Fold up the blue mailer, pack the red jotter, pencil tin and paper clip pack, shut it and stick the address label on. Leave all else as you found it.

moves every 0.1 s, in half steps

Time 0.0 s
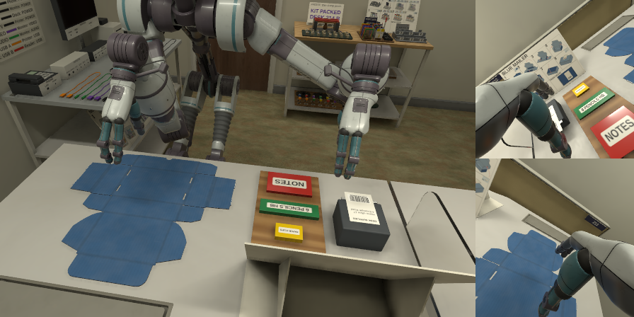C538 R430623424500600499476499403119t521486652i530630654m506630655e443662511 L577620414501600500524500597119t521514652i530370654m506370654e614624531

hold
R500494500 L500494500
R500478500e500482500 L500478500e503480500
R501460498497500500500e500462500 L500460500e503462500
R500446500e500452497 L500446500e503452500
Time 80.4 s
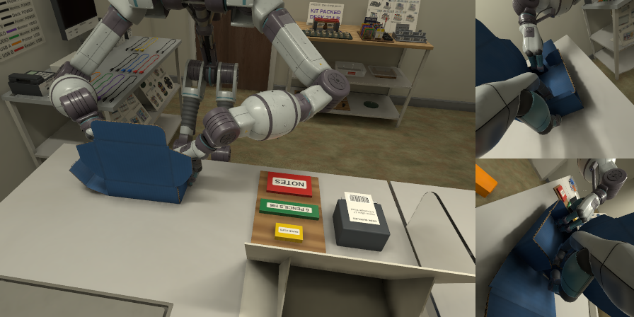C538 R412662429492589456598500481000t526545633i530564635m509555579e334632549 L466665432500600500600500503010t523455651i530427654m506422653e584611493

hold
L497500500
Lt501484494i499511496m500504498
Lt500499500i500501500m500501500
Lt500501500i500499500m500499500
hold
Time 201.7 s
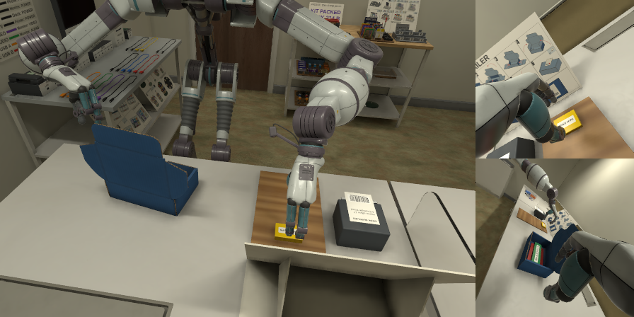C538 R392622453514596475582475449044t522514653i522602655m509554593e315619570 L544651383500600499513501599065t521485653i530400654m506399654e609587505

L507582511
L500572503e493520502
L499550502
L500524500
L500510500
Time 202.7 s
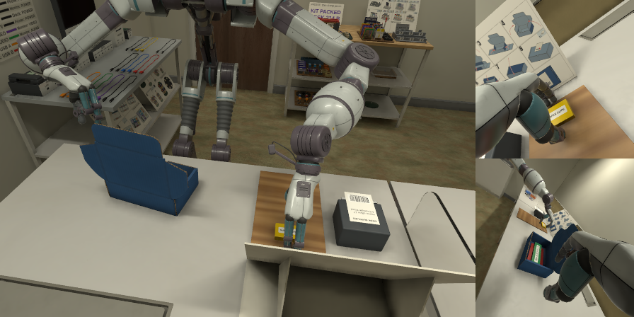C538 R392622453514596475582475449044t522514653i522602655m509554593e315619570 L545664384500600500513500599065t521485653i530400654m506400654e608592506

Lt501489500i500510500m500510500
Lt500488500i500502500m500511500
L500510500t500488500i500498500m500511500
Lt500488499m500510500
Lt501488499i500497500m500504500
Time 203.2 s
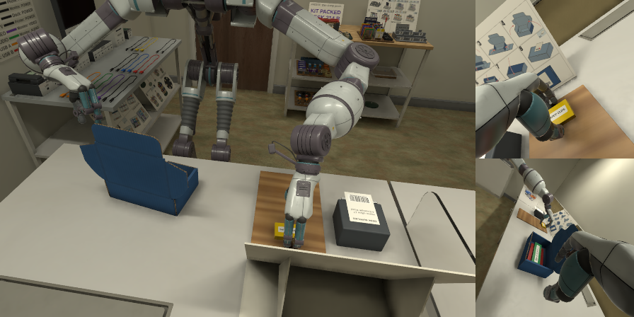C538 R392622453514596475582474449044t522514653i522602655m509554593e315619570 L545664384500600500513500599050t521479654i530402654m506414655e608592506

Lt501498499i500501500m500499500
Lt501495499i500504500m500500499
Lt501492499i500507500m500502499
L500498500t501490499m500503499
L500478500t501489499m500504499
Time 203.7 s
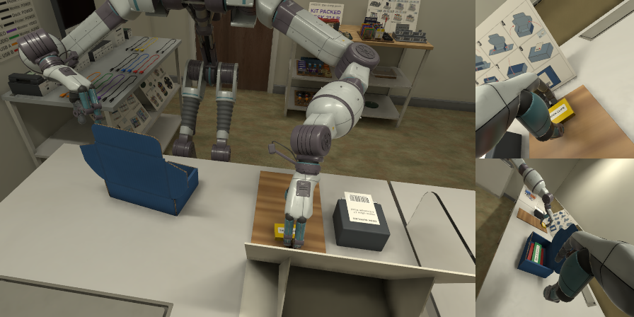C538 R392622453514596475582475449044t522514653i522602655m509554593e315619570 L545663384500600500513500599045t522476653i530408655m506412654e608592506

L498442499i500504499m500506499
L497406500t499492499i500504499m500508498
L477398515500502500500
L448412535500504500500e511470499
L418438552500506500500e505480497
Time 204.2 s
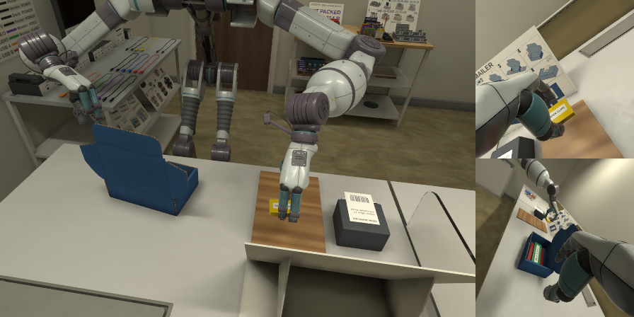C538 R393622453514596475582475449044t522514653i522602655m509554593e315619570 L537641389500600498515502599044t522476653i530410654m505413654e611585507

L401468564502508501500
L393488570503510500500
L392496572503510500500
L392494572502508501500
L392494572502508501500e473520476
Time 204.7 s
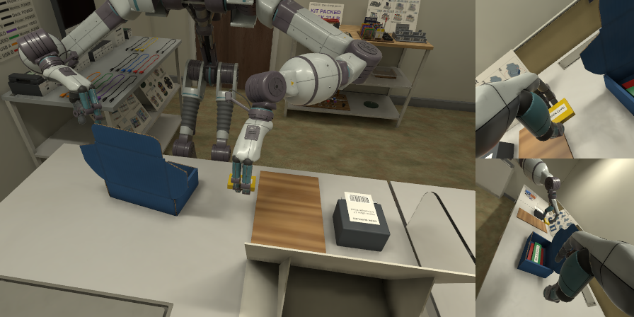C538 R393622453514596475582475449044t522514653i522602655m509554593e315619570 L509638408500600498522502597044t522476653i530410654m505413654e608588504

L390494570501510498500e469520469
L392494569501510498500t498491499
L388498563503508500500
L383502554502506501500
L378506542502506501500e419542444
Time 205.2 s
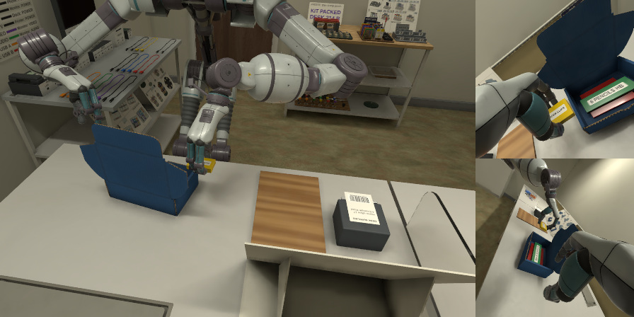C538 R393622453514596475582475449044t522514653i522602655m509554593e315619569 L479637425499600499529501596044t521476653i530410654m505413654e595597494

L375512529e407540439
L375514516e398542442
L380516510e395540448
L398514507e407532459
L420512506e426522470
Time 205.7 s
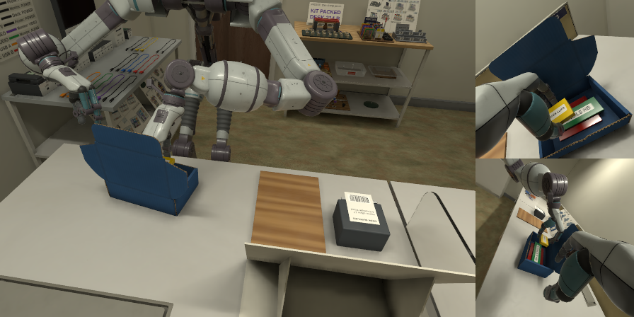C538 R392622453514596475582475449044t522514653i522602655m509554593e315619569 L449641428500600500530500595044t521476653i530410654m505413654e569608480

L448506504
L476504504
L494500501
hold
hold
hold
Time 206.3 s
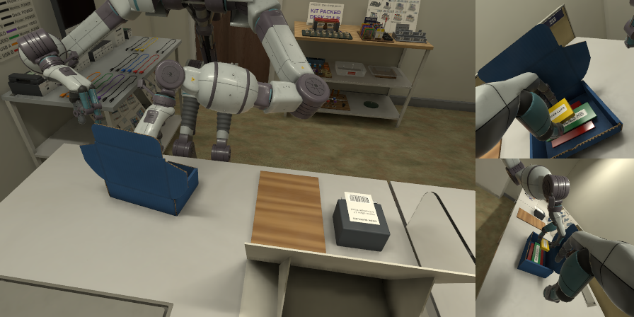C538 R393622453514596475582475449044t522514653i522602655m509554593e315619570 L444642429499600500530501595044t521476653i530410654m505413654e563609478

L495520491498502499500
L492540481
L494562485500502500500t498491498i500501500m501508498
L499572494
L502566501e504522517
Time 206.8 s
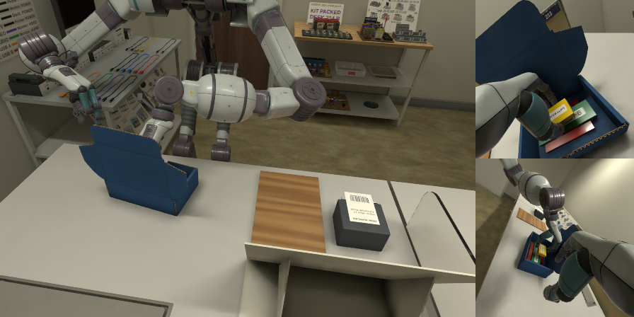C538 R392622453514596475582475449044t522514653i522602655m509554593e315619570 L442653426500600499532501595044t520476653i530410654m506413655e562614480

L502546501m501507498e504512511
L501524498
hold
L500506500
hold
hold
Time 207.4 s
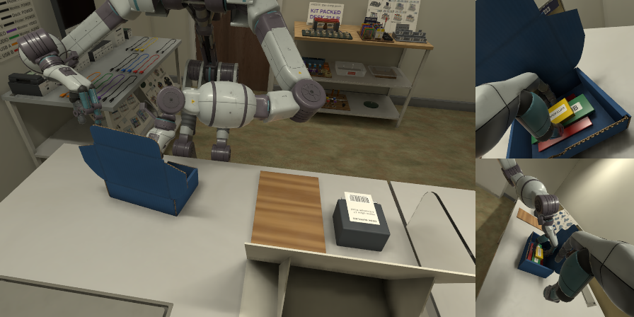C538 R393622453514596475582475449044t522514653i522602655m509554593e315619570 L443659426500600499532501595044t520476653i530410654m506413654e562616482

Rt500499500i500502500m500500501
Rt500493501i502509501m499501514
Rt500484501i505518501m498515539
Rt500478499i506519500m497550556
Rt500480497i506518498m498566546
Ri504511498m499554521
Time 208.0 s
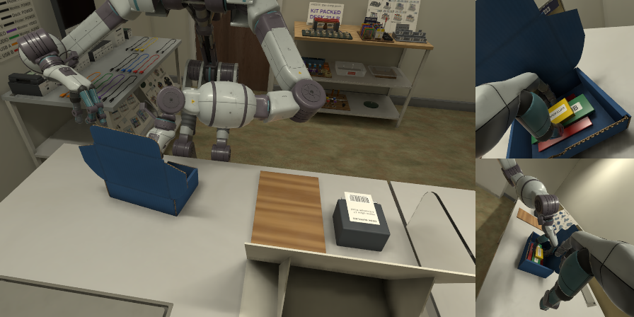C538 R393622453514596475582475449097t522492653i528624655m506596651e315619570 L443659426500600499531501595044t520476653i530410654m506413654e562616482

Rm500528503
Rm500515500
Rt500499500m500509500
hold
Re485478503
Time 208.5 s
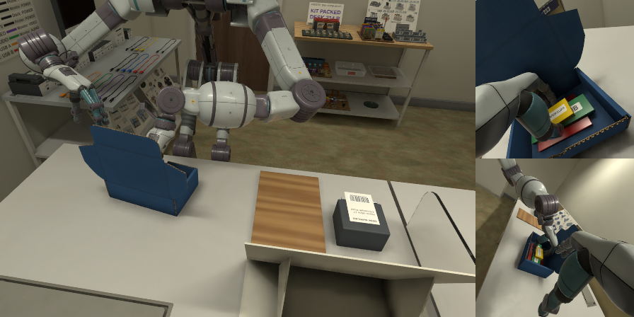C538 R393622453514596475582475449119t521486652i530630653m505630655e315619570 L443659426500600499531501595044t520476653i530410654m506413654e562616482

Re469454506
Re462442505
Re464442506
Re468444505
R500498497e473450501
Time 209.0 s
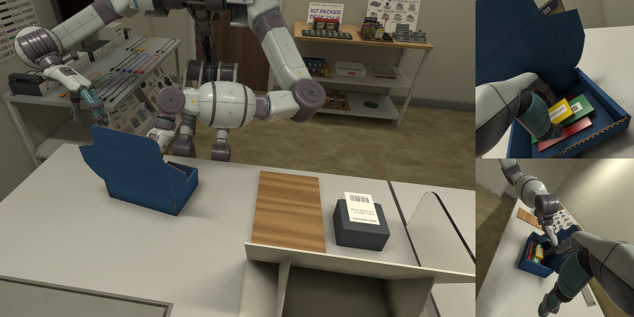C538 R393622453514596475582475448119t521486652i530630653m505630655e307605571 L443659426500600499532501595044t520476653i530410654m506413654e562616482

Re483470502
Lt500491499m500507498
hold
hold
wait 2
Rt500507502i500496501m500498500 Lt500493499m500505498
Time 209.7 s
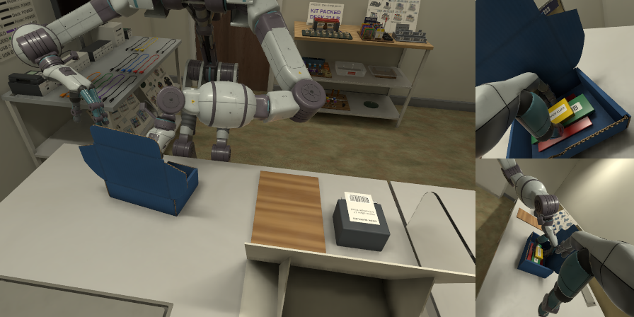C538 R393622453514596475582475449119t521486652i530630653m505630655e305601571 L443659426500600499532501595044t520476653i530410654m506413654e562616482

Rt500511502i500492501m500495500 Lt500498500m500502500
Rt500513501i500490501m500492500 Lt500501500i500499500m500499500
Rt500513500i500490500m500490500
Rt500510500i500490500m500489500 Lt500501500i500498500m500499500
Rt500510500i500489500m500489500 Lt500501500m500499500
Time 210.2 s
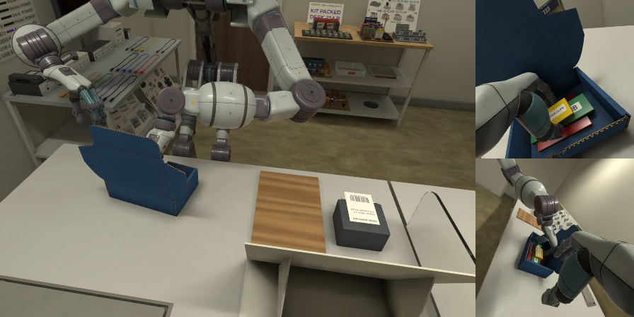C538 R393622453514596475582475449090t522505653i530614655m506617655e305601571 L443660426500600499532502595047t520478653i530409654m506412655e562616482

Ri500489500m500489500 Lt500503500i500497500m500497500
Rt500506500i500490500m500489500 Lt500507500i500493500m500490500
Rt500504500i500496500m500495500 Lt501510500i500490500m500483499
Ri500497500m500495500 Lt501506500m500482499
Ri500498500m500499500 Lm500486499
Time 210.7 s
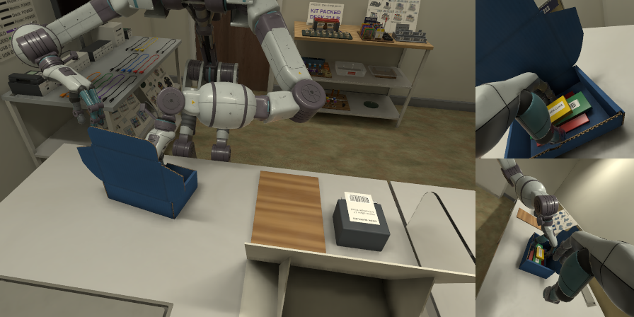C538 R392622453514596475582475449071t522512653i529603655m506605655e305601571 L443660426500600499532501595070t521487653i530399654m506395654e562616482

Rt500512499i500490499m500495499
Rt500501500i501500500m500498500 Lm500497500
Rt500508500i500496500m500496500 Lm500499500
Rt500495500i500505500m500500501 Lm500501500
Ri500503500 Lm500503500
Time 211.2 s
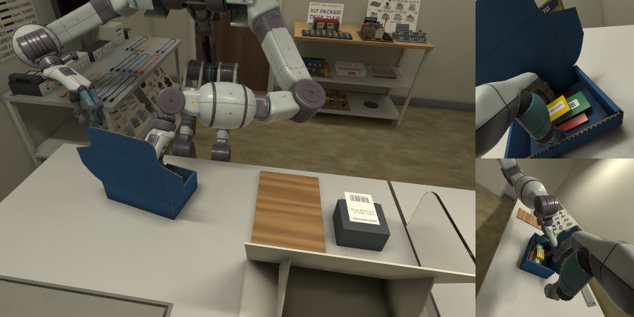C538 R392622453514596475582475449063t522518653i530600654m506602655e305601571 L443660426500600499532501595071t521486653i530398654m506392654e562616482

Rm500501500 Lt500497500i500502500m500500501
Lt501492500i500505501m500501501
L500496500t500501500i500499500m500505500
L500476500t500503500i500498500
L502454501i500497500m500504500
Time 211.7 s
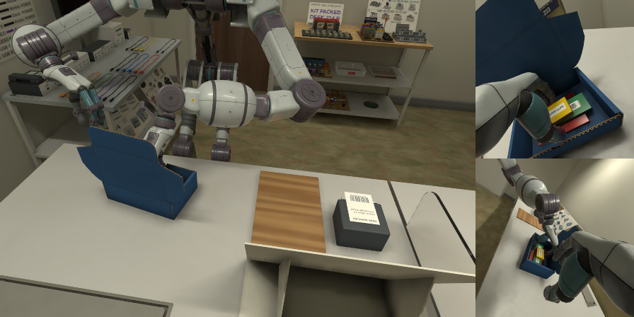C538 R392622453514596475582475449068t522514653i530602655m506602655e305601571 L443656426500600499532501595067t521485653i530398654m506397654e562615481

L503432505
L507420511500502500500e510466482
L504424514491518505500e530464491
R497498497500502497500 L500438510483536512500e554470510
R484488484497510482500 L495464506476552517500e568480527
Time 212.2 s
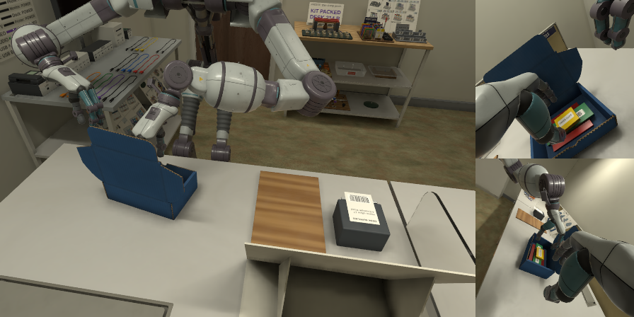C538 R392621452516595475581472448068t522514653i530602655m506602655e305602571 L443638428493599491548512587068t521486653i530398655m506398654e569608480

R469474469493520468500 L490480500471558520500e572482536
R458472460492524460500 L486496499471562520500
R454470455492526457500 L485498496469562521500
R463476451491526454500 L487500494471562523500
R475482451490526456500 L489498494472560521500
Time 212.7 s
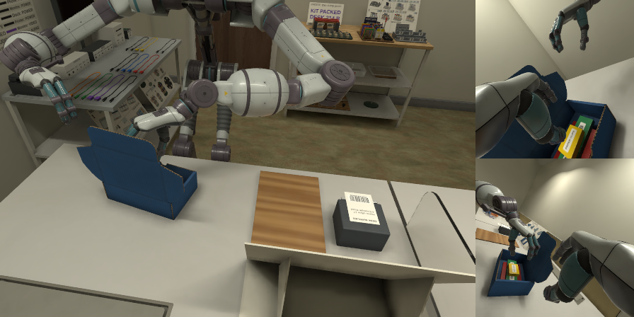C538 R384613440544581462551442436068t522514653i530602655m506602655e306607579 L438636428467591475581541541068t521486653i530398655m506398654e584601486

R490492465494520469500 L494496492480542518500
R501500480497512482500 L498498493490524512500
R506502487496506489500 L498502496495516506500
R507504488496506492500 L497500497493514505500
R509502486499506492500 L496500499493514505500e500458482
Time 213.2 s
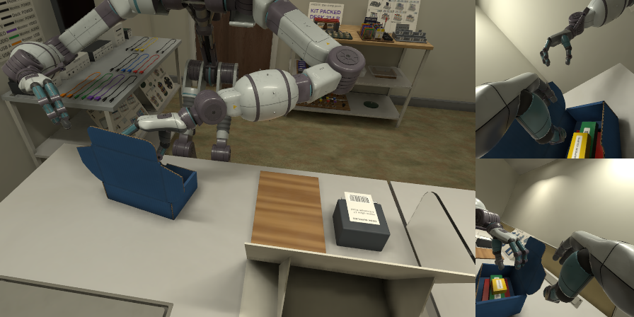C538 R384612435552573455535434434068t522514653i530602655m506602655e311615580 L436635427454585474584551518068t521486653i530398655m506398654e588588483

R510502488499506492500 L496500502495514503500
R507502488496506492500 L498500496495512503500e495440475
R507502488498506490500 L499502492495510503500e498478490
R509504486498506490500 L499504494495512503500e498530509
R521508478497508487500 L497520500493516505500e494576523
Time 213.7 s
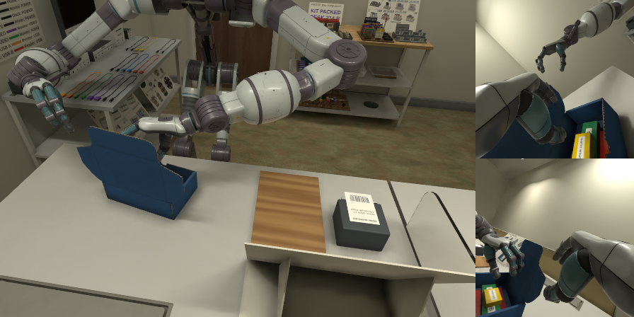C538 R387613431555567451526430433068t522514653i530602655m506602655e314620579 L435636426448582476584555505068t521486653i530398655m506398654e587583480

R535514467495510481500 L496536499492518506500e486596530
R542518462496512476500 L496550499493516505500e481590529
R542518462496514476500 L497550497495510503500e484566523
R537512468495512481500 L497544500
R522508482496508489500 L500542503
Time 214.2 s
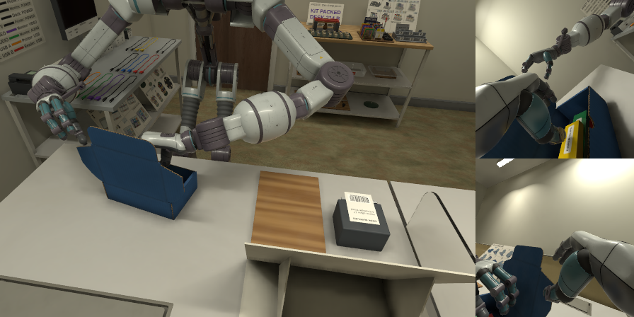C538 R398616421562554443505425434068t522514653i530602655m506602655e325632573 L434648426443579478582557495068t521486653i530398655m506398654e584602486

R508502494 L502534501
L500520500
hold
Lt502507501
L496512499502500501500t503508501
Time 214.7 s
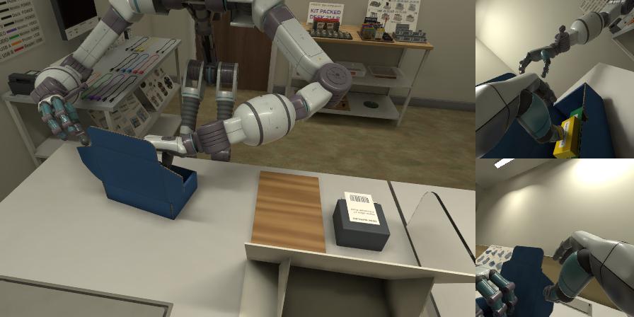C538 R398616421561553442504424435068t522514653i530602655m506602655e326633573 L435650426444579477582557495063t520481653i530398655m506398654e583604487

Lt503509501
Lt503510501
Lt503511501
Lt504512501
R500502497 Lt504513501
hold
R498502496 Lt504514500
Lt504515500
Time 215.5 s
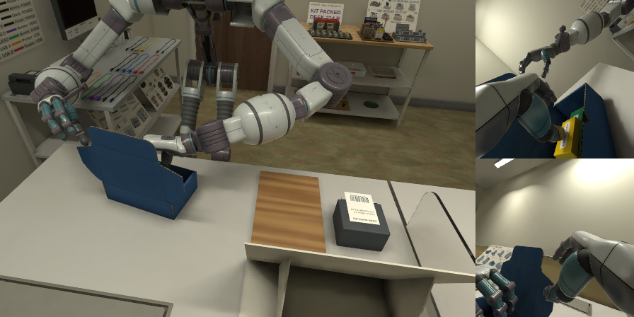C538 R398616421561553442504424435068t522514653i530602655m506602655e326633573 L434649426444580477582557495064t520482653i530398655m506398654e583603487

hold
Lt505516500
Lt505516500
R501502496 Lt505517500
R519502487501500498500 Lt505517500
R542502475504498498500 Lt505518499
R559500466506494499500 Lt505518499
R565500462506494499500 Lt505518499
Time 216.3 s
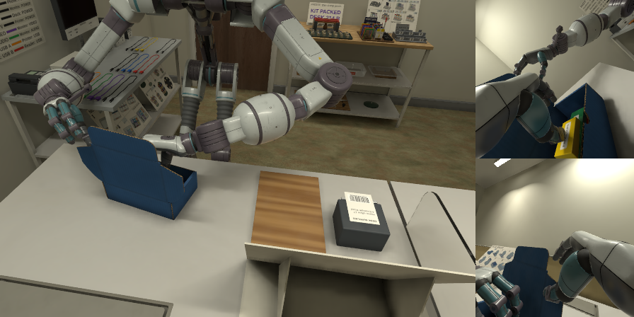C538 R406616417563554444505426433068t522514653i530602655m506602655e331636566 L434649426444579477582557495066t521484653i530398655m506398654e583603487

R565500462504496498500 Lt505518500
R566502464504494498500 Lt505519500
R562500466500490503500
R555500468495482509500 Lt505519499
R540500476487476513500e498478449
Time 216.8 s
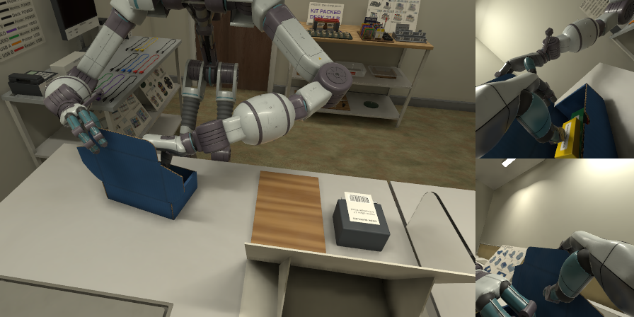C538 R423615408567556451513427433068t522514653i530602655m506602655e338638550 L434649426444579477582557495067t521485653i530398655m506398654e583603487

R520500488483474514500e527506468 Lt506520499
R510502498479472516500e547526477 Lt505520499
R507498504472472521500e540520476
R508500506467472527500 Lt505518499
R505502512465474533500
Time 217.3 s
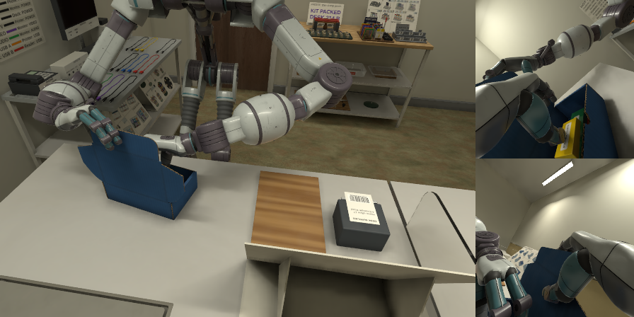C538 R427615408568558455541419458069t525513653i530602655m506602655e346640543 L434649426444579477582557495068t521486653i530398655m506398654e583604487

R500506518464478538500t496501500 Lt506517499
R492510522469482544500t493501500 Lt506516499
R482514522474482551500t490500500i501498500 Lt506516499
R476516519486484555500t487498500 Lt506514499
R470518517499488558500t485496500i502491501 Lt506513499
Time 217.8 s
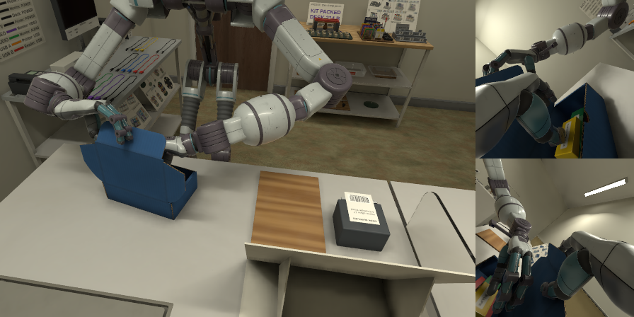C538 R426617414551570450575435486068t529519653i528612654m506602655e340633540 L434649425443579477582557494067t522485652i530398655m506398654e583604487

R466514513510494557500t484494499i503487501
R467512509516500552500t484492499i503484501 Lt506512500
R473510504514502537500i503484500 Lt506511500
R484508500506502521500t499499500i501498500m500498500 Lt507509500
Rt506507500i499502500m500497500 Lt507508500
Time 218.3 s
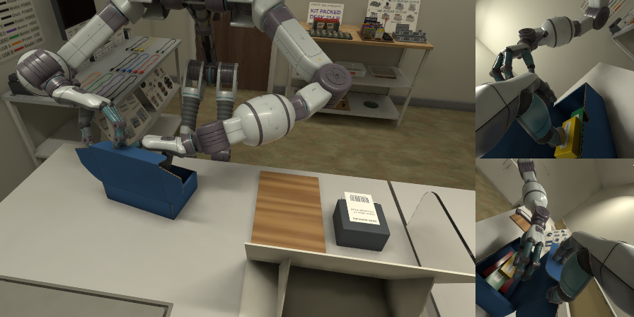C538 R418619417523587457593467482068t514513653i531601655m506603655e329618533 L434650425444579477582557494067t522485651i530398655m506398654e583604487

Rt507513499i499500500m500495499
Rt504499500i499499500m500499500
Rt502494500
R497508497m501499500 Lt506508500
Ri500498499
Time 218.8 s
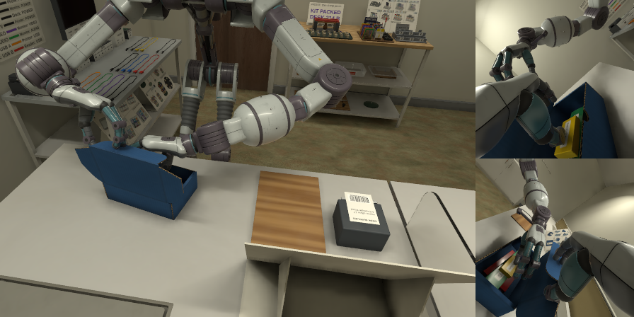C538 R418619418522587457593468483068t521515653i530604655m505603654e329618533 L434650425444579477582557494066t522484650i530398655m506398654e583604487

R497508497503500503500i500497499 Lt506507501
R485498493512496517500 L499492504
R468488489523488535500m500498500 L502468507502504501500t506506501
R459484484528480541500m500496500 L522446505502508501500t503503500e523470501
R460486483525470536500i500499500m500496500 L546436504501512498500t496498502
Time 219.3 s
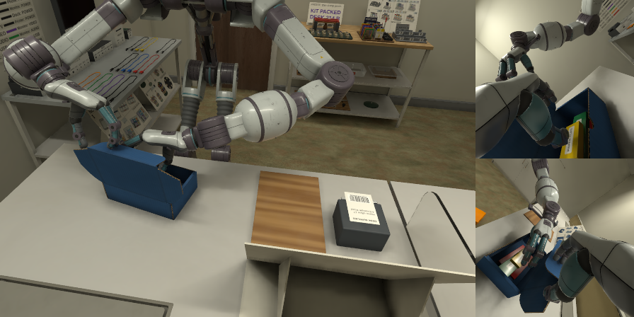C538 R412617416509595470599487489069t521514653i530602654m506604654e329608522 L436644427443579479582557492072t528490651i530398655m506398654e585601487

R470494483518458522500m501495500 L574436501500516497500t494497502
R477502481512452505500i500500501 L595446501499520494500t494497502e550472531
R483514483510458482500 L608452498501522493500e551464529
R485522487511472465500 L608452495501522493500e547460525
R486530491513486456500i500499500 L603448489500526490500e531458510
